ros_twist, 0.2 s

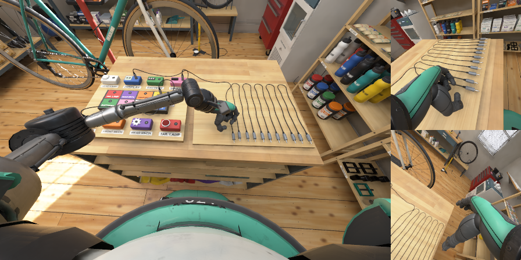R 572 -301 431, 0 0 -100, 100 0 0, 96, tips 15 -12 123, 21 106 124, 4 106 125, -13 107 122, -28 104 102. L 398 -107 40, -28 -25 -93, -66 75 0, 10, tips 17 -29 107, 18 -65 108, 6 -44 75, -10 -40 66, -21 -39 59. Base. Head 3 53. Camera 121 4 472, 51 3 -86, 5 -100 -1

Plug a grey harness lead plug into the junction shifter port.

right_twist: {linear: {x: 0.000, y: 0.000, z: 0.000}, angular: {x: 0.00, y: 0.00, z: 0.00}}
right_gripper: {position: 0.096}
right_thumb: {thumb_x: 0.000, thumb_y: 0.000, thumb_z: 0.000}
right_index: {index_x: 0.000, index_y: 0.000, index_z: 0.000}
right_middle: {middle_x: 0.000, middle_y: 0.000, middle_z: 0.000}
right_ring: {ring_x: 0.000, ring_y: 0.000, ring_z: 0.000}
right_little: {little_x: 0.000, little_y: 0.000, little_z: 0.000}
left_twist: {linear: {x: -0.043, y: -0.039, z: -0.027}, angular: {x: 0.00, y: 0.00, z: 0.04}}
left_gripper: {position: 0.010}
left_thumb: {thumb_x: 0.000, thumb_y: 0.000, thumb_z: 0.000}
left_index: {index_x: 0.000, index_y: 0.000, index_z: 0.000}
left_middle: {middle_x: 0.000, middle_y: 0.000, middle_z: 0.000}
left_ring: {ring_x: 0.000, ring_y: 0.000, ring_z: 0.000}
left_little: {little_x: 0.000, little_y: 0.000, little_z: 0.000}
cmd_vel: {linear: {x: 0.000, y: 0.000}, angular: {z: 0.00}}
head: {pan: 0.00, tilt: 0.00}
